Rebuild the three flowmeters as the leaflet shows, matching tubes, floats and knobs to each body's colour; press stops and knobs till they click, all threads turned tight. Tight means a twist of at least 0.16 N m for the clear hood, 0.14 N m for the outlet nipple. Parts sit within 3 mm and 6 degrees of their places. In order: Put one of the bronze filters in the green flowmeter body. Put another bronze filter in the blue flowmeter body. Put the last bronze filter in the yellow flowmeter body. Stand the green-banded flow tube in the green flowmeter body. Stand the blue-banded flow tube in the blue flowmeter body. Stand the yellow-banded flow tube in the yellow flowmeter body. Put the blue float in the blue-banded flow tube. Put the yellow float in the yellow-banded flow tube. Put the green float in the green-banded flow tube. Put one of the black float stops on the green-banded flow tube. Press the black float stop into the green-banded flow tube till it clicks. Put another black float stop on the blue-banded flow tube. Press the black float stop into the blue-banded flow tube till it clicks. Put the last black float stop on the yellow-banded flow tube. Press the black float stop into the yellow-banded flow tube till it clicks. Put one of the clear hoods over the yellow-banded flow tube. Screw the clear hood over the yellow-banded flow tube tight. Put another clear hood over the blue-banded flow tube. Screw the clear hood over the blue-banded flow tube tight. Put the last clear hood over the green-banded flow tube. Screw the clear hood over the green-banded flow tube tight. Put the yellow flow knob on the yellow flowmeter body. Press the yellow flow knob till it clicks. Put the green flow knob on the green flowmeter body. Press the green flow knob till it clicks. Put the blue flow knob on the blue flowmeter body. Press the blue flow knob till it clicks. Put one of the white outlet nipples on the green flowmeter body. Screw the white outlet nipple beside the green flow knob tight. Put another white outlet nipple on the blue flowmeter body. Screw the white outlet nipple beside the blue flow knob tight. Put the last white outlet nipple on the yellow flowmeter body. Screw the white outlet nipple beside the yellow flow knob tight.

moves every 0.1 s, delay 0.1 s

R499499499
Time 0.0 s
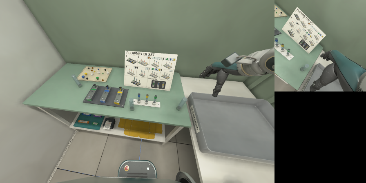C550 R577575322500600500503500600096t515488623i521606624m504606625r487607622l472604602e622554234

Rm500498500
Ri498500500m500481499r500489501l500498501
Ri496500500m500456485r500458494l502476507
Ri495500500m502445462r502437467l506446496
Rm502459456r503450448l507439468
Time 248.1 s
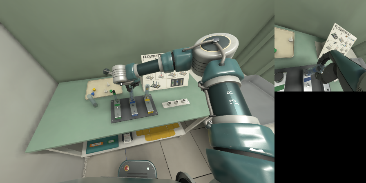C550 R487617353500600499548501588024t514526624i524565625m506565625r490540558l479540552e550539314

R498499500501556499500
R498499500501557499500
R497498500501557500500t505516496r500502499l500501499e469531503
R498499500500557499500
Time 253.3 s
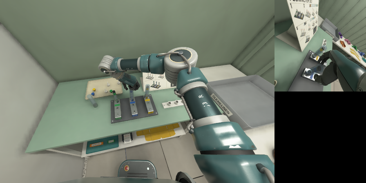C550 R487617352500600500598500518040t515519624i524574625m507575625r490540566l479539559e534547315

R500500499500446501500t500505500i500495500m500495500
R500500499500450501500m500495500
R500500498500463500500t500504500i500495500m500495500
R499500498500478500500t500504500i500496500m500495500
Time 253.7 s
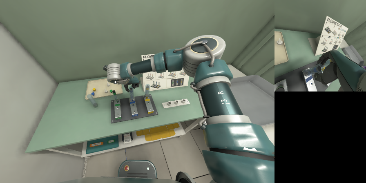C550 R487617353500600499559501581032t515523624i524570625m507570625r490540566l479539559e548539314

R498500499500490500500i500495500m500495500
Rt499500500i499500500m500499500
Rt500506498i499498499m500497498r500500499l500501499
Rt500513497i499495498m500494497r500500497l500500498
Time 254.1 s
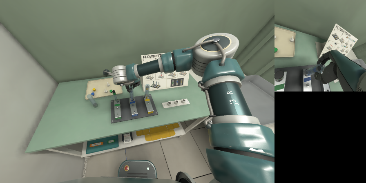C550 R487617352500600499541501591027t515524625i524567625m506566626r490540566l479539559e552538313

R499500499500507500500t501511498m500495498l501500497
R499499499500527500500m500495498r500500497l501501497
R499499500500545500500m499494498r500500497l501501497
R498499499501554499500i499496499r500500497
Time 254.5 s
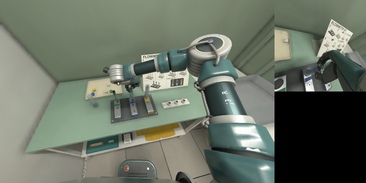C550 R487617352499600499562501578025t515526624i524566625m507566625r490541563l479539556e549539314

R499499499501556499500t502512497i499495499r500500497l500500498
R499499499500556499500t502513497i499494499m500493498r500500497l500500498
R499499499500555500500t503514496m500492497l500500498e475533502
R499499499500551499500i499493498r500501497l500501498
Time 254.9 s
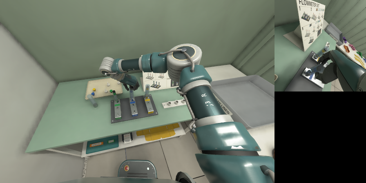C550 R487617352500600499599500512024t514527624i524566625m506567625r490540559l479540553e535546316

R499499499500546499500
R499499499500543499500
R499499499500541500500r499501499l500501499
R499498499500540500500
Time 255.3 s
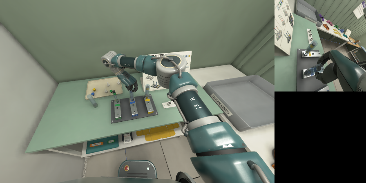C550 R487618352500600499586499449024t515527624i524566625m506567625r490541557l479541552e527554315

R499498499500540500500
R499498499501540500500
R499498499501540500500
R499498499500540500500
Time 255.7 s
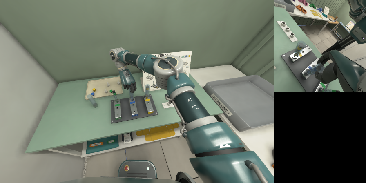C550 R487617352500600499545499411024t516527624i524567625m506567625r490542556l478542551e525555315

R499498499500541500500
R499498499500541500500
R499498498501541501500
R498498498501540501500
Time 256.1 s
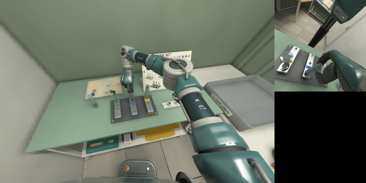C550 R487618352501600499488499401024t513528624i524566625m506567625r490542556l478542551e533558316

R498499498500489500500
R498499499t508513497m500490496r500501499
R496499499499483498500
Rt501514497i498492498m500494498
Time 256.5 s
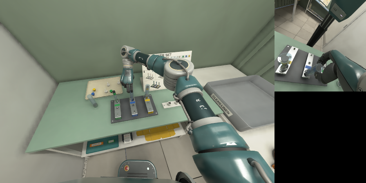C550 R487618352501600499491499400024t517527624i524567625m506565625r490542556l478542551e535558316

hold
R500499499500504500500
R500499499500515500500
R500500498500521500500
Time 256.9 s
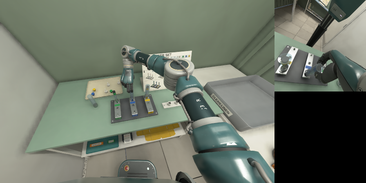C550 R487618352501600498487499401024t516527624i524567625m506566625r490543556l478542551e535558316

R499500498501515500500
Rm500491497
R498499499500501500500
Rt507513496
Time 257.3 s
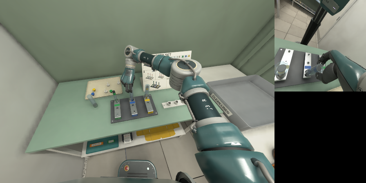C550 R487618352501600499471499404024t512527624i524566625m506567625r490543556l478542551e540559316

hold
R498500499500502500500
R499499499500506500500
R499499499500508500500t508514497
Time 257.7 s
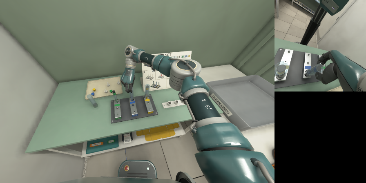C550 R487618352501600498469499405024t513527624i524566625m507566625r490543556l478542551e540559316

hold
hold
R499500499501501500500t508512497i499494498m499493497
Rt503505499i499497499m500497499
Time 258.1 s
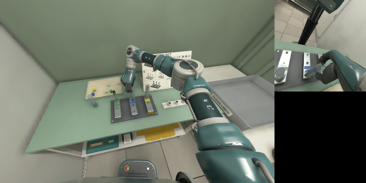C550 R487618352501600498464499407024t513527624i524566625m507566625r490543556l478542551e542559316

R499499499t500499500i500501500m500501500
Rt500499500i500501500m500501500
Rt500498500i500502500m500502500
Rt501498500i500502500m500502500
Rt501496500i500504500m500505500r500500501
Rt502495500i500505500m500505500r500499502l500499501
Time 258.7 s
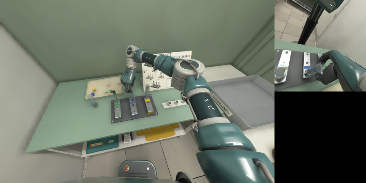C550 R487617352501600499463499407030t512524624i524569625m507569626r490543556l478542551e543559316

Rr500498506l501498505
Rr500499504l500498504
Rt501499500r500499506
Rr500499505l501499503
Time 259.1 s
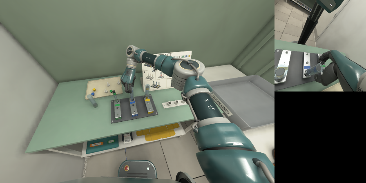C550 R487617352501600499463499407039t514520624i524574625m507574626r490541560l478540555e543559316

Rl501499503
hold
Rr500500501l500500502
R499495498
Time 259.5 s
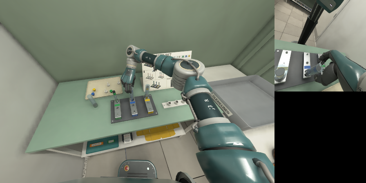C550 R487617352501600499463499407040t515519624i524574625m507574626r490540565l479538558e543559316

R499490498
R499481499
R500474499
R500472498
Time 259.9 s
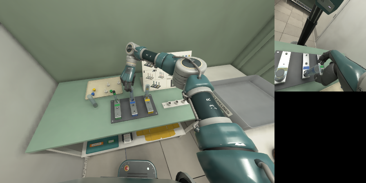C550 R487612352501600499463499407040t515519624i524574625m507574626r490540566l479538559e543557316

R499476498
R499483499
R499489499
R499494499
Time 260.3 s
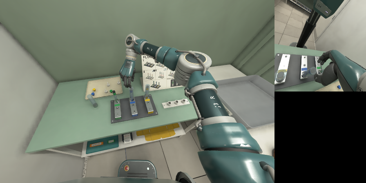C550 R487603352501600499463499407040t515519624i524574625m507574626r490540566l479538559e544552316

hold
hold
hold
B501502503
R499500498 B505508516
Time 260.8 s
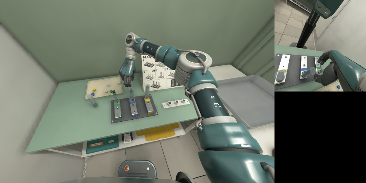C550 R487602352501600499463499407040t515519624i524574625m507574626r490540566l479538559e544551316

B510518534
B515528551
B518533559
B517531556
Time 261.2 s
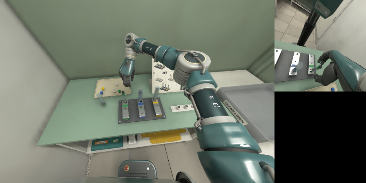C550 R486603353501600499463499407040t515519624i524574625m507574626r490540566l479538559e545551314

B513523543
B506512522
hold
hold
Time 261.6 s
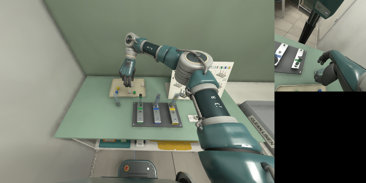C550 R488603351502600499463499407040t515519624i524574625m507574626r490540566l479539559e546551315

hold
hold
hold
hold
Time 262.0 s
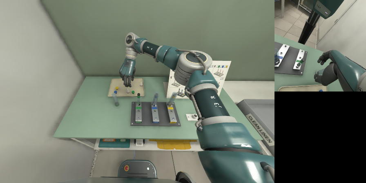C550 R487602352501600499463499407040t515519624i524574625m507574626r490540566l479539559e544551316

hold
hold
R499494498500498500500t500498500i499503500m499502499
R497489498500494500500
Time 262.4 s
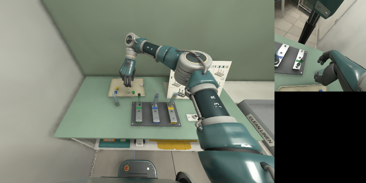C550 R487602352501600499463499407040t515519624i524574625m507574626r490540566l479539559e544551316

R492490498500481500500i500502500m500502500
R488494497500469500500
R485499496500462500500e449486496
R487502495500462500500e449473492
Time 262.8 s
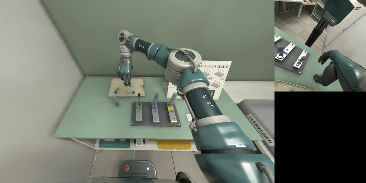C550 R484599352500600499493499400044t514518624i524576625m507577625r490540566l479539559e535550316

R489502496500462500500e450472487
R490502497500461500500e456482486
R490503497500460500500
R491504497500459500500e482497494
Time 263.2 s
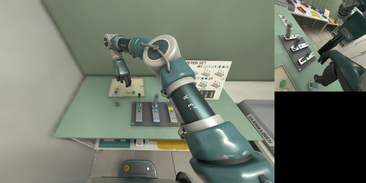C550 R480600351501600499547499412044t514518624i524576625m507577625r490540566l479539559e517539312

R491505496500459500500e494501498
R491504496500459500500e502504501
R491504497500460500500e508508503
R491504497500460500500e511510505
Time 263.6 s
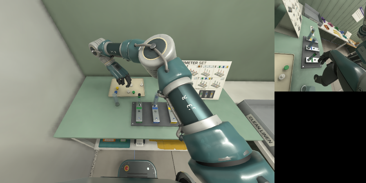C550 R476602350501600499588499452044t514518624i524576625m507577625r490540566l479539559e513538310

R491504497500460500500e514512506
R491504497500460500500e515512506
R491504498500460501500e517511506
R490505497500460501500e517507505
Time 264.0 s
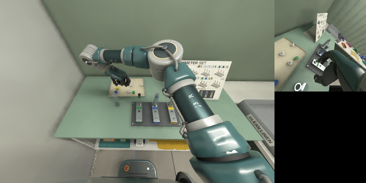C550 R472604350501600499600499508044t514518624i524576625m507577625r490540566l479539559e519542313

R490505497501460500500e519506504
R489506496501460500500e518506504
R488507497500461500500e520510504
R486507497500464500500e517509503
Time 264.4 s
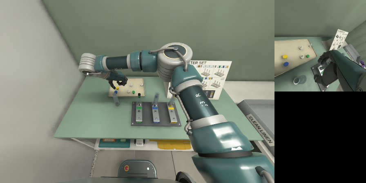C550 R468606349501600500579500561044t514518624i524576625m507577625r490540566l479539559e526545315

R482511496500476500500e504517502
R477515495500490500500e490523500
R478518495e482523499
R485519496e485516500
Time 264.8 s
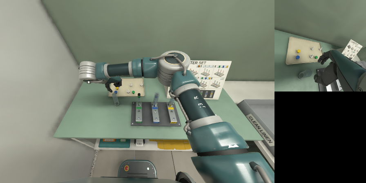C550 R460611348501600500559500581044t514518624i524576625m507577625r490540566l479539559e527551316

R493515497
R498511498
R500504499
hold
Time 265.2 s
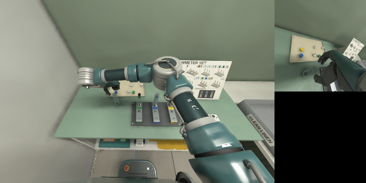C550 R457617347501600500559500581044t514518624i524576625m507577625r490540566l479539559e523556315

R500500499
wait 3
R500504499
R501508499e501512500
R501514499e501519500
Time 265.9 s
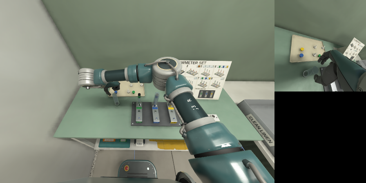C550 R457618347501600500559500581044t514518624i524576625m507577625r490540566l479539559e523556315

R501517499e503521499
R500517499e499514499
R500514499t501503500i500497500m500497500e500508499
R499511498t501505500i500495500m500495500e499508499
